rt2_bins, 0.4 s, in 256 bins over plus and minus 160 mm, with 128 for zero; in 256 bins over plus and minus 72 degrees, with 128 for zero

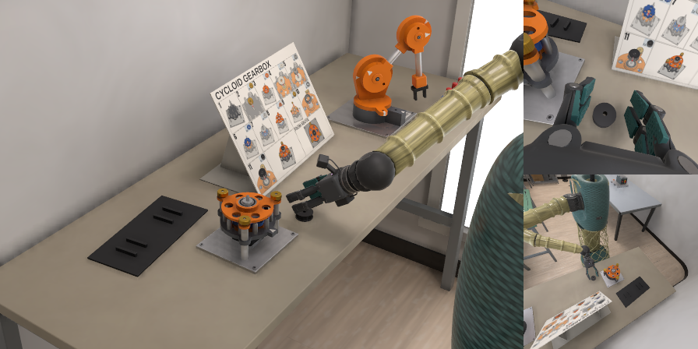R 705 -263 910, 80 0 -60, 0 -100 0, 61. Base. Camera -121 1034 1888, 51 -69 -51, -80 -60 1

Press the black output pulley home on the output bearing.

0 129 129 115 128 128 128 115 128 128 128
